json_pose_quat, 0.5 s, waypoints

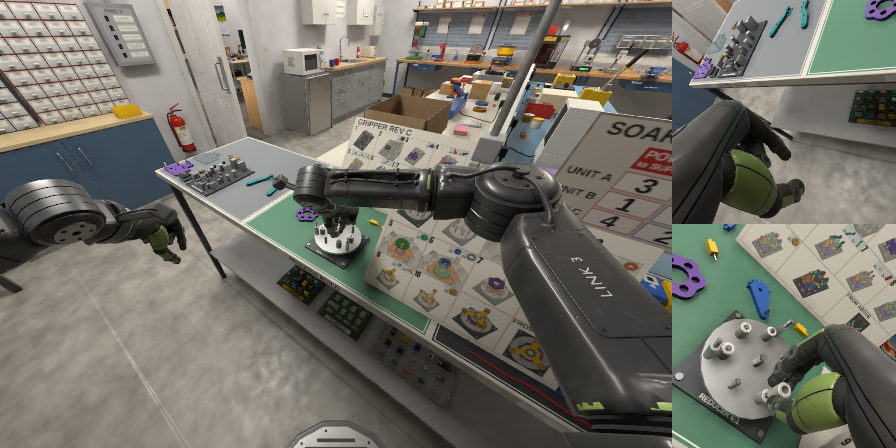R 550 4 984, -2 -1 -100, 87 -49 -1, 7, tips 15 36 124, 24 57 126, 6 59 125, -10 43 56, -22 42 51. L 433 346 1031, 1 0 -100, -99 -13 -1, 12, tips 15 -28 125, 15 -66 126, 6 -44 74, -10 -40 66, -21 -39 59. Base. Head 0 41. Camera 107 2 1400, 75 0 -66, 0 -100 0
{"right": {"position": [0.550, 0.004, 0.984], "rotation": [0.002, -0.864, -0.503, 0.008], "gripper": 0.007, "thumb": [0.015, 0.036, 0.124], "index": [0.024, 0.057, 0.126], "middle": [0.006, 0.059, 0.125], "ring": [-0.010, 0.043, 0.056], "little": [-0.022, 0.042, 0.051]}, "left": {"position": [0.433, 0.346, 1.031], "rotation": [0.002, -0.753, 0.658, -0.004], "gripper": 0.012, "thumb": [0.015, -0.028, 0.125], "index": [0.015, -0.066, 0.126], "middle": [0.006, -0.044, 0.074], "ring": [-0.010, -0.040, 0.066], "little": [-0.021, -0.039, 0.059]}, "base": [0.000, 0.000, 0.000], "head": [0.001, 0.721]}

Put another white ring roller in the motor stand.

{"right": {"position": [0.610, -0.044, 0.969], "rotation": [0.001, -0.864, -0.503, 0.007], "gripper": 0.000, "thumb": [0.017, 0.045, 0.121], "index": [0.023, 0.052, 0.124], "middle": [0.006, 0.054, 0.122], "ring": [-0.010, 0.043, 0.055], "little": [-0.021, 0.042, 0.051]}, "left": {"gripper": 0.011, "index": [0.015, -0.065, 0.126], "middle": [0.006, -0.044, 0.073]}, "head": [0.003, 0.720]}
